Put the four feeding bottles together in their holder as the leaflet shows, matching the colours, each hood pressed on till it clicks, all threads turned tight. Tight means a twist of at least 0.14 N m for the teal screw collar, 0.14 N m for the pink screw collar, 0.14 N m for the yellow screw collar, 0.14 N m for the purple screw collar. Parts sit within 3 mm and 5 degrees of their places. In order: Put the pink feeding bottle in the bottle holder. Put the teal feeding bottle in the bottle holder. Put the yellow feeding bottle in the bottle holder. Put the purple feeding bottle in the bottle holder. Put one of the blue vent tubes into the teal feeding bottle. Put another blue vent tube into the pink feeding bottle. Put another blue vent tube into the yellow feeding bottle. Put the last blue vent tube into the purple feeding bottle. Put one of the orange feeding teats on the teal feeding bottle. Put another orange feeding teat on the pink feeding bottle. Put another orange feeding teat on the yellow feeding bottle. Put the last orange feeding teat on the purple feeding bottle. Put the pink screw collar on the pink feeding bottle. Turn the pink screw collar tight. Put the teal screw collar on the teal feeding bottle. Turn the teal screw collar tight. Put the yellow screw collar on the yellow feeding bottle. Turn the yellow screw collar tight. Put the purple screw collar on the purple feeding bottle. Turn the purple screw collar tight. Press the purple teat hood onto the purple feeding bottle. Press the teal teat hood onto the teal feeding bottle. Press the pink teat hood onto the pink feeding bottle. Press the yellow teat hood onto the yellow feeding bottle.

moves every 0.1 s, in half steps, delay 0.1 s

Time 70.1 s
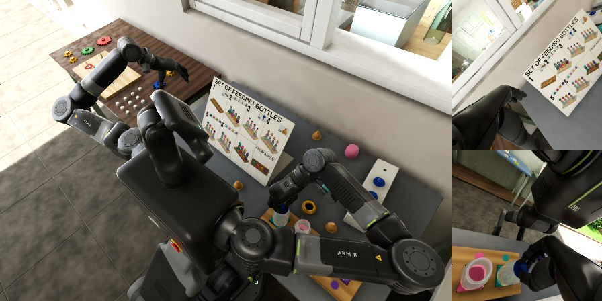C554 R525703338500600500405500470010t514531624i523557625m506555625r489543556l478541551e580656281 L429669461501600500411500453096t515512623i521394624m504394625r487393622l472396602e347653413

hold
Rt500505499i500497499m500498499
Rt501500500i500499500m500499500
Rt500499500i500501500m500501500
Rt500498500i500502500m500502500
Rt500498500i500503500m500503500
Rt500497500i500503500m500503500
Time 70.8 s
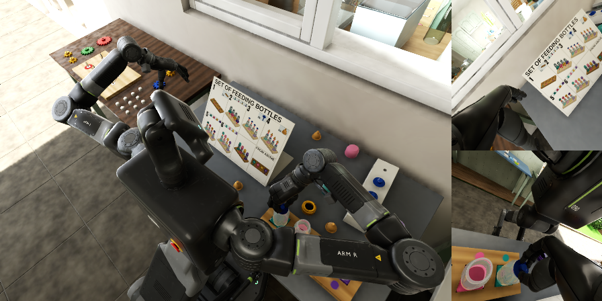C554 R525703338500600500405500470014t514529624i524559625m506557625r489543556l478541551e580656281 L429669461501600500411500453096t515512623i521394624m504394625r487393622l472396602e347653413

Rt500491500i500511500m500512500r500500503l500499503
R502496501500502500500t501487500i500516500m500514500r500499504
R504474500500506500500t501493500i500516499m501513500r500498507l501498506
R521458507500514500500t500499500i500507500
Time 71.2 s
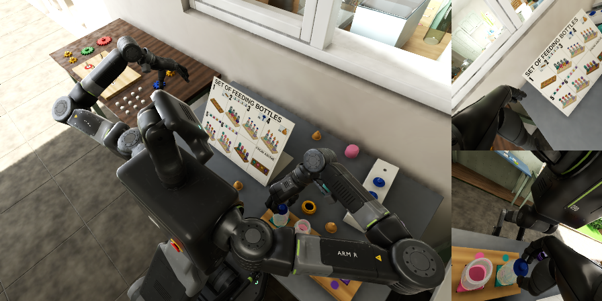C554 R525702338500600499404500471036t515519624i524572625m506569625r490542559l478540554e580656281 L429669461500600500411500453096t515512623i521394624m504394625r487393622l472396602e347653413

R564464521500526500500t500503500i500499500m500502500r500500504l500500503
R604482534500540500500i500496501m500499500r500500502l500500502
R632502543500552500500m500499500r500500502e493492459
R640514545500564500500e492494464
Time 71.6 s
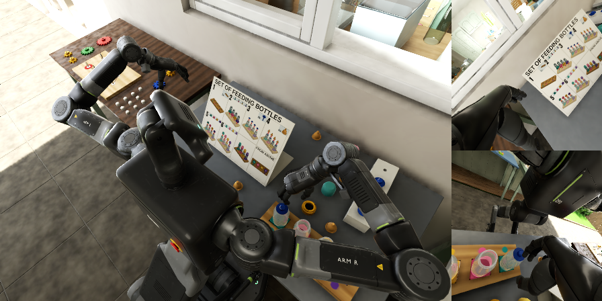C554 R539696343500600500400500491037t515521624i524573625m506573625r490541564l478539558e579654276 L429669461501600500411501453096t515512623i521394624m504394625r487393622l472396602e347653413

R641520546500578500500r500500502l501500501e492498468
R640522545501588498500l501500501e493502476
R637522545501592498500e494500478
R635520544501594498500
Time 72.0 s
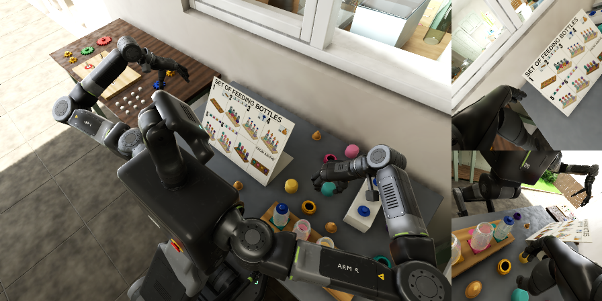C554 R566699351499600499410500543036t515521624i524572626m506573625r490541566l479539559e577654270 L429669461501600500411501453096t515512623i521394624m504394625r487393622l472396602e347653413

R637520545499592497500
R641522547499588497500r500499500
R642522548502578496500
R640524549502566496500e513498548
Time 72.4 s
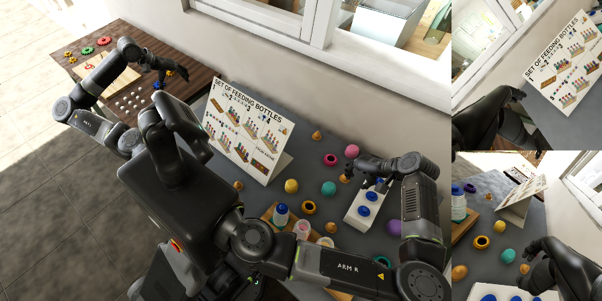C554 R593702359499600499451500587036t515521624i524572626m506573625r490540566l479539559e577654270 L429669461500600500411500453096t515512623i521394624m504394625r487393622l472396602e347653413

R633530545501554498500
R610538540501540498500
R569550524499526497500
R528548511499514497500
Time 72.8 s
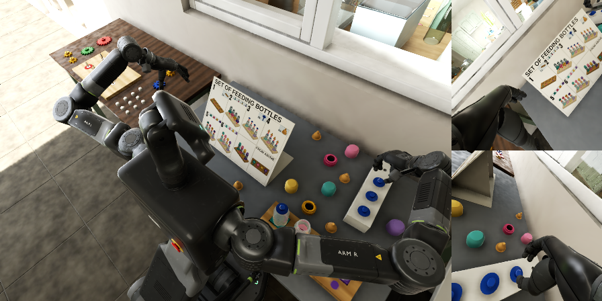C554 R618708367499600500483500598036t515521624i524572626m506573625r490540566l479539559e580656281 L429669461500600500411500453096t515512623i521394624m504394625r487393622l472396602e347654413

R505532503
hold
R500504500501500498500
R500502500
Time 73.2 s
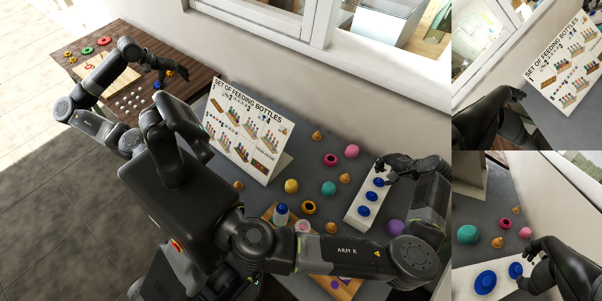C554 R619713368500600500487500599036t515521624i524572626m506573625r490540566l479539559e580658283 L429669461500600500411500453096t515512623i521394624m504394625r487393622l472396602e347654413

R500504500t500501500i500497500m500499500
R499514502t500505500i500494500m500495500
R499528502i500494500
R499538502t500504500i500494500m500495500
R500538500t500504500i500494500m500495500
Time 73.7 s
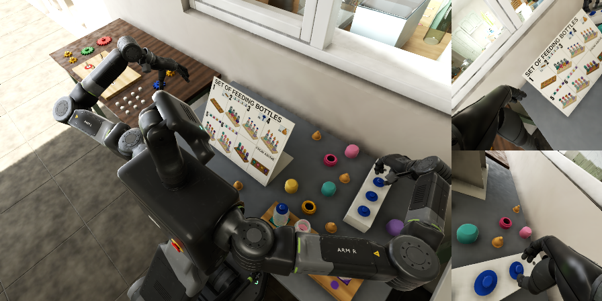C554 R619715368500600500487500599028t515525624i524567626m506569625r490540566l479539559e580659283 L429669461500600500411500453096t515512623i521394624m504394625r487393622l472396602e347654413

R500524500t500504500i500494500m500495500
R500512500t500504500i500494500m500495500
Rt500504500i500494500m500495500
Rt500504500i500493499m500495500
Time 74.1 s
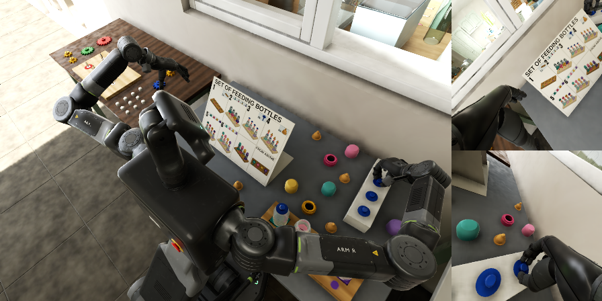C554 R619720368500600500487500599017t515529624i524560626m506563625r490540566l479539559e580661284 L429669461500600500411500453096t515512623i521394624m504394625r487393622l472396602e347654413

Rt500499500i500493499m500495500
Ri500498499m500495500
Rm500495500
Rm500495500
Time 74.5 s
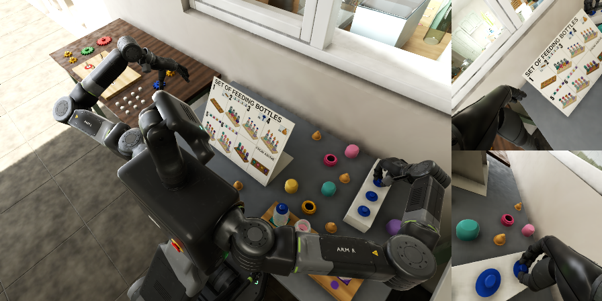C554 R619720368500600500487500599013t515528625i525555626m506557625r490540566l479539559e580661284 L429669461500600500411500453096t515512623i521394624m504394625r487393622l472396602e347654413

Rt500505499i499498499m500499499
Rt501511498i499495499m500498498r500501498l500500499
Rt501513497i499494499m500497498r500500497l501500497
Rm499495497
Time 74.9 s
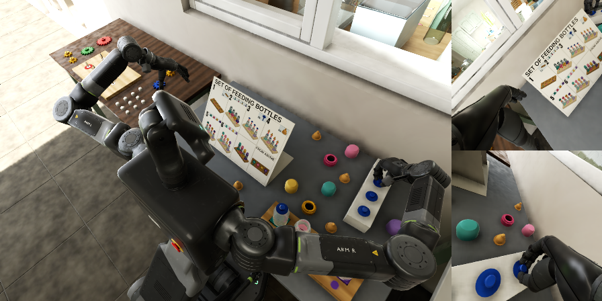C554 R619720368500600500487500599011t515529625i524555625m506555625r490540566l479539559e580661284 L429669461500600500411500453096t515512623i521394624m504394625r487393622l472396602e347654413

Ri498494498r500500497l501501497
R498502499r500500497
Rm500495498l500500498
Rt501511497r500500497l500500498
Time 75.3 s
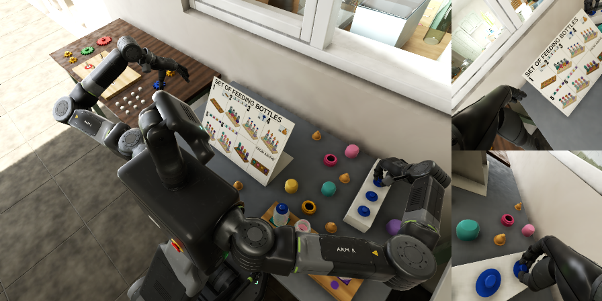C554 R619720368500600500487500599010t515530624i524555626m506555625r490540562l479540556e580661284 L429669461500600500411500453096t515512623i521394624m504394625r487393622l472396602e347654413

hold
Rr500501497l500501498
hold
R500494500
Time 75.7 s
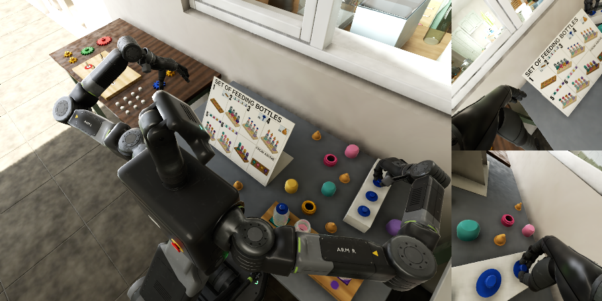C554 R619720368500600500487500599010t515530624i524555626m506555625r490540559l478540553e580661284 L429669461500600500411500453096t515512623i521394624m504394625r487393622l472396602e347654413

R500474500r500501498l500501498
R498444499e500468491
R496408495500496500500e500456488
R480392487500488500500t500511497r500502499e499454481
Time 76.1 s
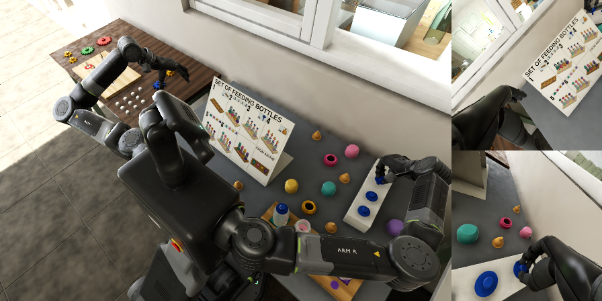C554 R619713368500600500487500599010t515530624i524555626m506555625r490541556l478542551e580659283 L429669461500600500411500453096t515512623i521394624m504394625r487393622l472396602e347654413

R443406467500476500500e491464450
R408434447500466500500t501512497i499493497e487476432
R391450433500456500500t501513496i499492497m500494497e482486424
R384456429499444502500t501515496i498492497m500493497e480490432
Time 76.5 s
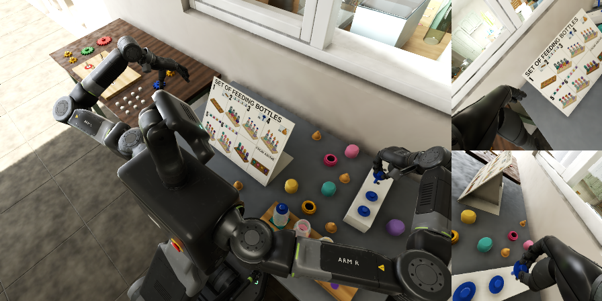C554 R609697363501600500473500596010t514530624i524555626m506555625r490543556l478542551e579652274 L429669461500600500411500453096t515512623i521394624m504394625r487393622l472396602e347654413

R381462430499434502500e484492450
R380462432499424502500
R382462433499416502500t502515496
R384462432499412502500
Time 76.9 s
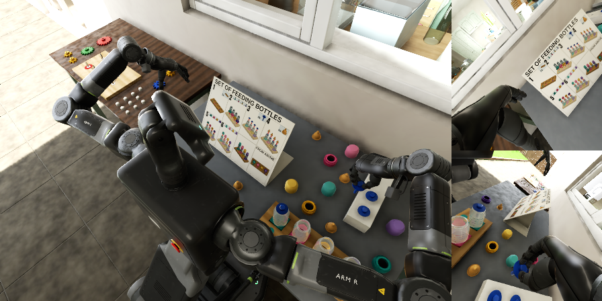C554 R583687348502600501430501572010t514530624i524555626m507555625r490543556l478542551e575651263 L429669461500600500411500453096t515512623i521394624m504394625r487393622l472396602e347653413

R384462432499410502500
R383462431496412503500
R382464433496418503500e502486501
R385480435497428501500e498486499
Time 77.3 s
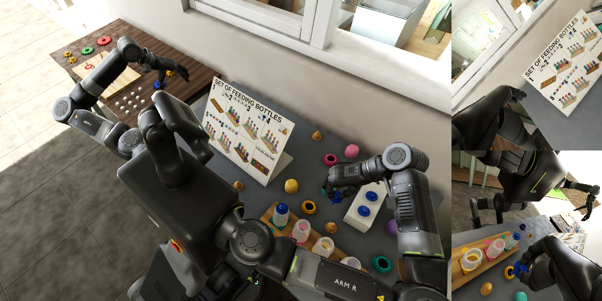C554 R562680336502600501404501528010t514530624i524555626m507555625r490543556l478542551e573650260 L429669461500600500411500453096t515512623i521394624m504394625r487393622l472396602e347653413

R396518441499438502500
R419564451498450504500
R455602473498460504500
R484612491498470504500
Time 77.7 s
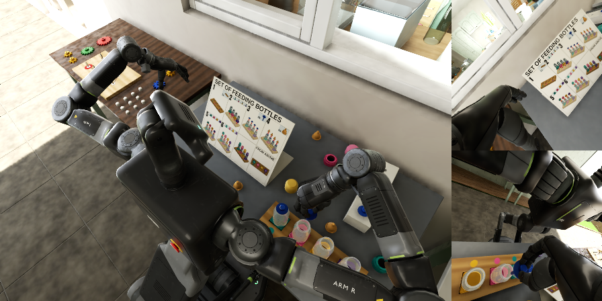C554 R540684324502600500402502481010t514530624i524555626m507555625r490543556l478542551e573650258 L429669461501600500411501453096t515512623i521394624m504394625r487393622l472396602e347653413

R498594499499480502500
R502562501
R502530501
hold
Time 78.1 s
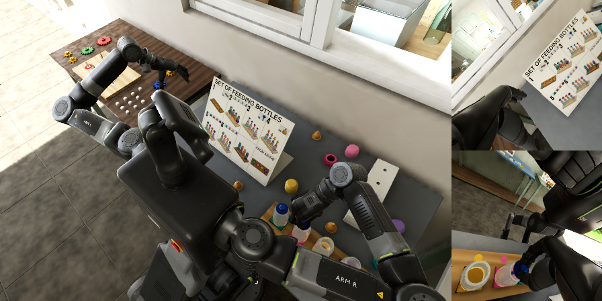C554 R539699323501600500405501470010t514530624i524555626m507555625r490543556l478542551e573654260 L429669461500600500411500453096t515512623i521394624m504394625r487393622l472396602e347653413

hold
hold
R502504501
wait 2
R504506500
R504510500
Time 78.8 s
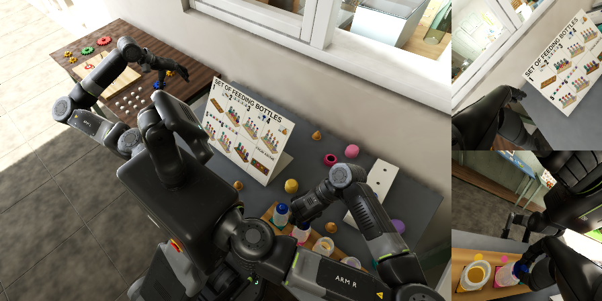C554 R539701323501600500405501470010t514530624i524555626m507555625r490543556l478542551e573654260 L429669461500600500411500453096t515512623i521394624m504394625r487393622l472396602e347653413

R504512500
R503514499
R503514499
R502512501
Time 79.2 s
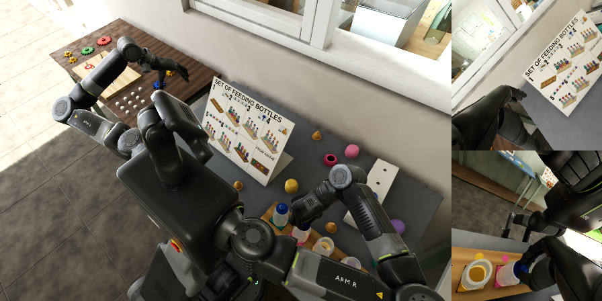C554 R540702323501600500405501470010t514530624i524555626m507555625r490543556l478542551e573655260 L429669461500600500411500453096t515512623i521394624m504394625r487393622l472396602e347653413

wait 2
Rt502513496i499493497m499494497
Rt501505499i499497499m500498499
Rt500499500i500501500m500501500
Rt500499500
Rt500499500i500502500m500502500
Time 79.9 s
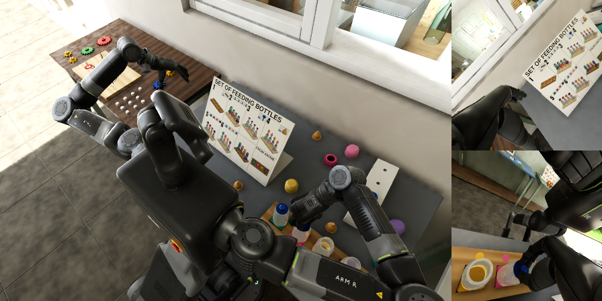C554 R540703323501600500405501470013t514528625i524556626m507556625r490543556l478542551e573655260 L429669461501600500411501453096t515512623i521394624m504394625r487393622l472396602e347653413

Rt500498500i500503500m500503500
Rt500496500i500506500m500505500
R502498501t500491500i500515500m500513500r500499502l500499501
R504480500499502502500t501491500i500519499m500514500r500498506l501498505
R515464506500506500500t501496500i500512500r500498504l500498504
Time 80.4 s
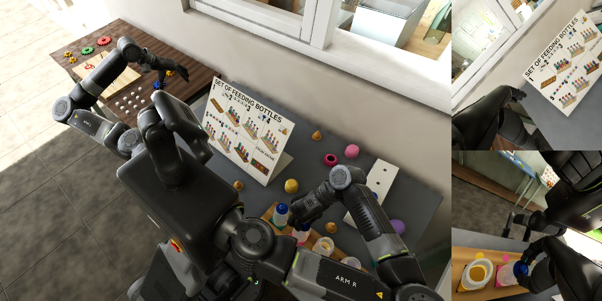C554 R540703323501600500405501470029t514522625i524566625m507566625r490542557l478541551e573655260 L429669461500600500411500453096t515512623i521394624m504394625r487393622l472396602e347653413

R548464521500512500500t500501500i500503500r500497504l501498504e503482506
R582480538500518500500t500502500m500501500r500499505l500499505
R608500552499526502500i500498500
R620516556500532500500
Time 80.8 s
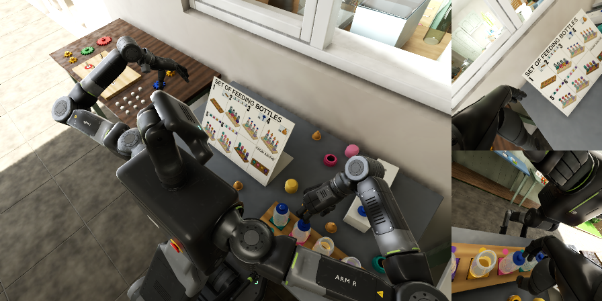C554 R550696328500600500402500479037t515521625i524573625m507573625r490540564l478538558e574653261 L429669461501600500411501453096t515512623i521394624m504394625r487393622l472396602e347653413

R623524558500538500500r500500502
R622526556500542500500
R623526558501546498500e513498546
R621526557501544498500
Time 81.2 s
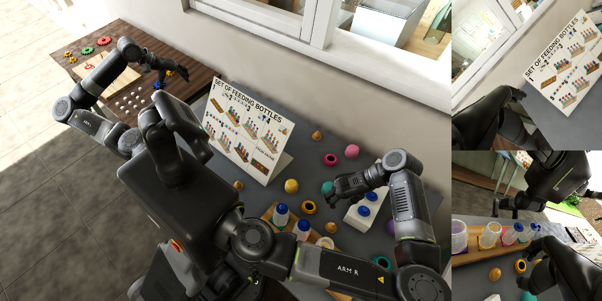C554 R574700339499600500400499505037t515521625i524573625m507573625r490540566l478539559e577655268 L429669461500600500411500453096t515512623i521394624m504394625r487393622l472396602e347653413

R623524558501540498500
R620528556501534498500
R611536552499526497500
R591544543499518497500
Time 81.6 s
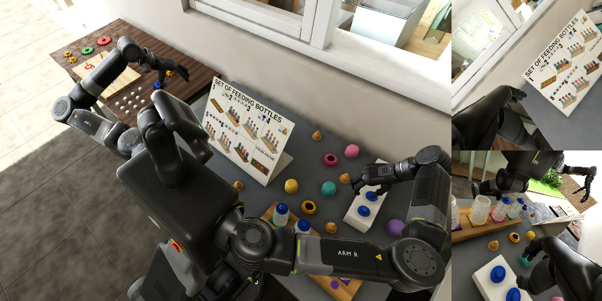C554 R598704350499600500405499531037t515521625i524573625m507573625r490540566l478539559e580656281 L429669461500600500411500453096t515512623i521394624m504394625r487393622l472396602e347653413

R554550527499512497500e502510558
R524546511e502508526
R506530501e499504502
Re499500497
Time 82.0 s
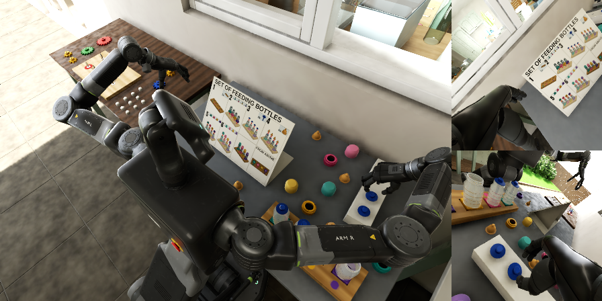C554 R608713354499600499407500538037t515521625i524573625m507573625r490540566l478539559e581659294 L429669461500600500411500453096t515512623i521394624m504394625r487393622l472396602e347653413

R500504500
hold
Rt500502500m500499500
R500512500t500506500i500496500m500495500
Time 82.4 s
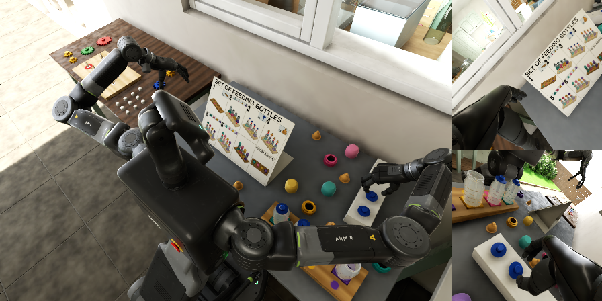C554 R608714354500600500407500538037t515521625i524573625m507573625r490540566l478539559e581659294 L429669461500600500411500453096t515512623i521394624m504394625r487393622l472396602e347653413

R500526500
R500536500502500501500t500506500i500496500m500495500
R500536500t500505500i500496500m500495500
R501526498t500505500i500496500m500495500
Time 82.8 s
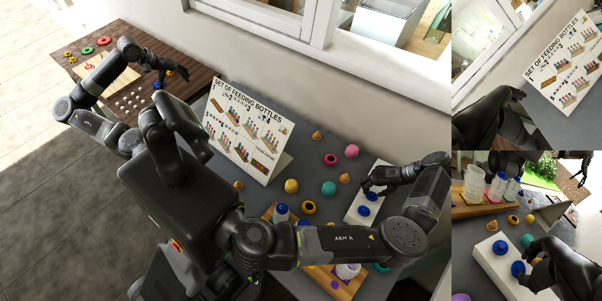C554 R608718354500600500407500538025t515528625i524568625m507567625r490540566l478539559e581661295 L429669461500600500411500453096t515512623i521394624m504394625r487393622l472396602e347653413

Rt500505500i500496500m500495500
R500504500t500505500i500495500m500495500
Rt500505500i500496500m500495500
Rt500501500i500495500m500495500
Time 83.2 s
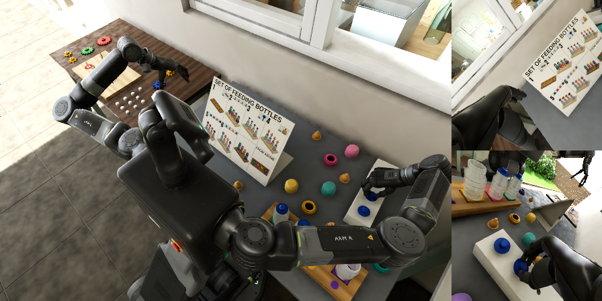C554 R608720354500600501407500538014t515532625i524563625m507561625r490540566l478539559e580662295 L429669461500600500411500453096t515512623i521394624m504394625r487393622l472396602e347653413

Rt500500499i500495500m500495500
Rt500504499i500499500m500499500
Rt501511497i499499499m499498498r500501499l501501499
R501504498t501517495i499497498m499496497r500500497l501501497
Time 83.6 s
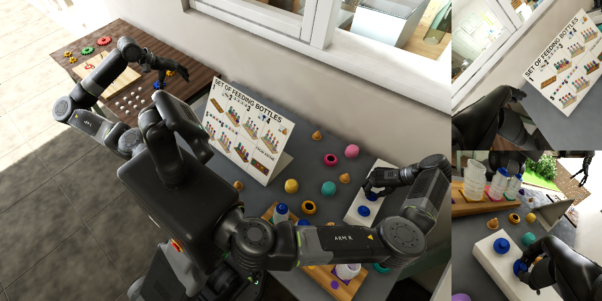C554 R608720354500600501407500538012t515532625i524560626m507558626r490540566l478539559e580662295 L429669461500600500411500453096t515512623i521394624m504394625r487393622l472396602e347653413

Rt501518495i499494498m499493497
Rt501516495i499493498r500500497l501500497
R498496499r500500497l500500498
R498478499m500494497r500500497l500500498
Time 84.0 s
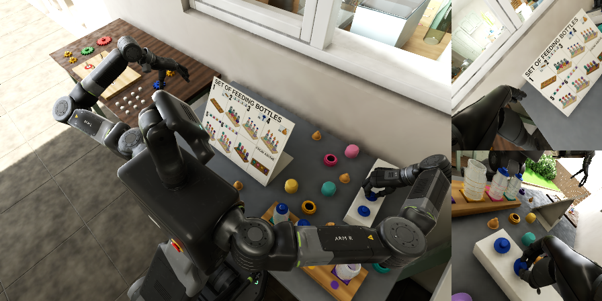C554 R608720354500600500407500538009t515535625i524561625m506558625r490540563l479540556e580662295 L429669461500600500411500453096t515512623i521394624m504394625r487393622l472396602e347653413

R500452500r500500497l500500498
R498418499e502458488
R490398490r500500497l500501498e504450477
R462400465500496500500e500454438
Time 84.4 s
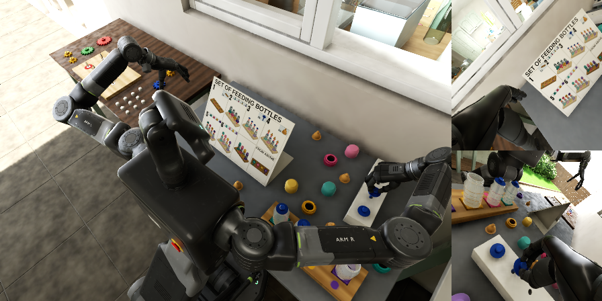C554 R608709354500600501407500538009t515535624i524561625m506558625r491540560l479540554e581659294 L429669461500600500411500453096t515512623i521394624m504394625r487393622l472396602e347653413

R434418441500492500500e493468405
R417436423500488500500r499501499l500501498e485478389
R409446416499486502500e480484395
R407452415499484502500e472490398
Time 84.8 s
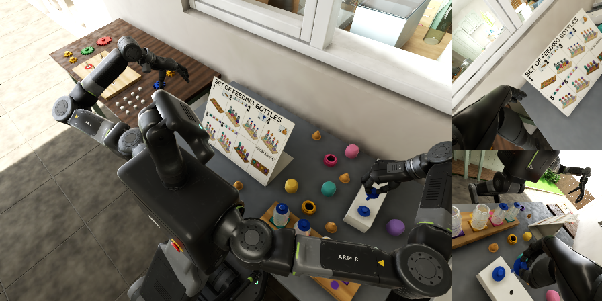C554 R595693343501600501405501532009t515535624i524561625m506558625r490540557l478541552e579652277 L429669461500600500411500453096t515512623i521394624m504394625r487393622l472396602e347653413

R406452414499482502500r500501499
R406452417501482503500
R406454417498480504500
R406456417498480504500i498492497r500502499
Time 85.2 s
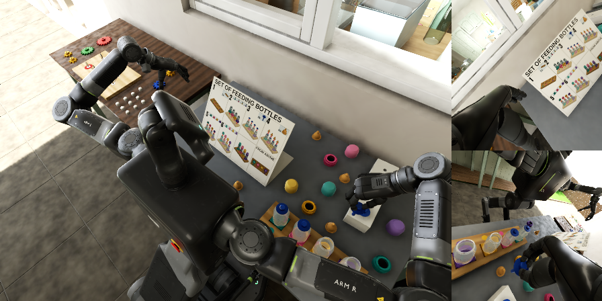C554 R576683326501600501402501521009t515535624i524561625m506558625r490541556l478541551e573651259 L429669461500600500411500453096t515512623i521394624m504394625r487393622l472396602e347653413

R408472418499482502500
R420514426499484502500
R438562443499488502500
R464598469498490504500
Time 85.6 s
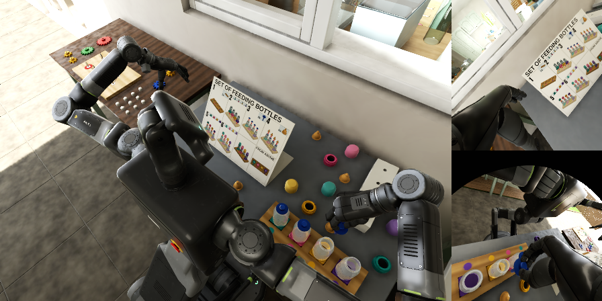C554 R559680311501600501400501509009t515535625i523561625m506558625r490543556l478541551e564652244 L429669461501600500411501453096t515512623i521394624m504394625r487393622l472396602e347653413

R490606490500492504500
R502590501
R502562501
R500530500
